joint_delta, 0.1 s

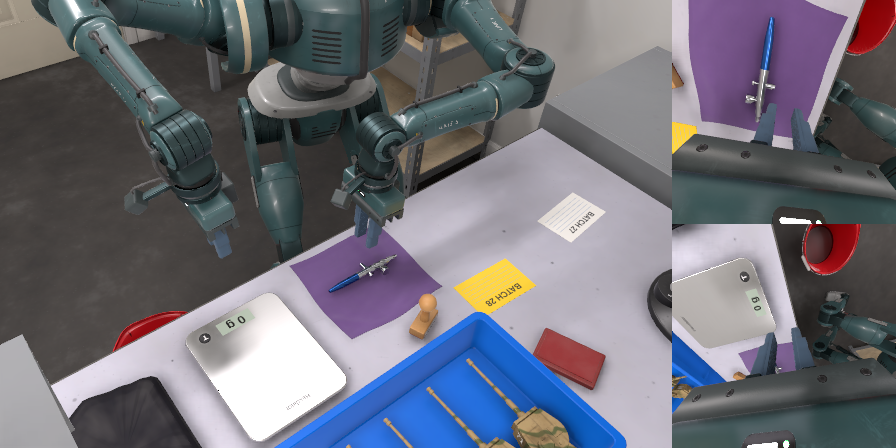R joints -35 126 25 97 127 -72 96, 442 -357 149, -4 14 -99, -98 -22 1, 22. L joints 87 0 -92 83 86 -84 7, 420 -96 52, 2 -6 -100, -97 -23 -1, 22. Torso joints 265. Base. Camera 1103 -455 846, -65 28 -71, 37 93 3

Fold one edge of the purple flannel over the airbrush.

R495499499503496507501500 L495569498637483522570500 T505 B500500500
